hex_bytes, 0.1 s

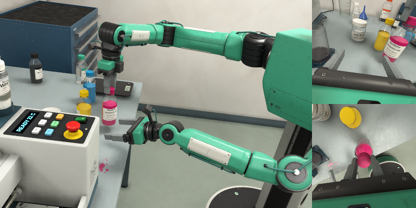R -121 466 979, 1 100 1, 35 -1 94, 33. L -79 557 849, -91 25 34, 34 -1 94, 96. Camera 650, 5 46 89, 99 -11 0

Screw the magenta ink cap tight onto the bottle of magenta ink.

7BF6E07F78077FB6BFFFF8027FC7F8801800800212
